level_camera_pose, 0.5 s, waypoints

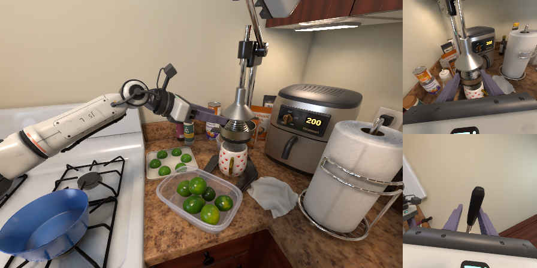R 54 -110 404, -47 -10 88, 56 -80 21, 44. L 50 207 500, 82 39 42, 46 0 -89, 64. Base. Head 0 29. Camera 1379, 0 48 88, 100 0 0
R513473351453490588556420521044 L512552375582539542546500411064 B500500500 E500500

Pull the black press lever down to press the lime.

R509492344447498585522403511044 B499500500
